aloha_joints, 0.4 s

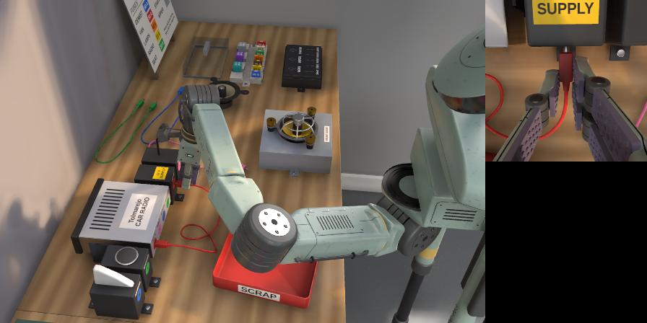R joints -38 109 78 103 79 93 -66, 723 -137 66, 19 0 -98, -2 -100 0, 12. Torso joints 549. Base. Camera 482 786 960, 8 -74 -66, -99 -11 0
[-0.664, 1.897, 1.357, 1.795, 1.379, 1.619, -1.154, 0.10, 0.549, 0.000, 0.000, 0.000]

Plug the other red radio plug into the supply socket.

[-0.659, 1.895, 1.372, 1.783, 1.423, 1.592, -1.148, 0.00, 0.549, 0.000, 0.000, 0.000]
